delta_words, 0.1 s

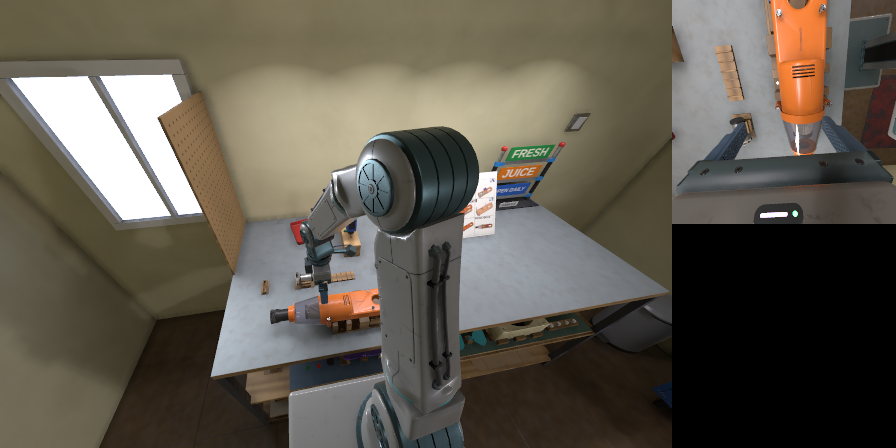R -43 596 418, 1 100 1, 15 1 -99, 108. Base. Head -10 40. Camera 1528, 0 64 76, 100 0 0

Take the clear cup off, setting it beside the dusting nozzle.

R left 6 down 26 near 31 tipaway 0 B500500500 E500500
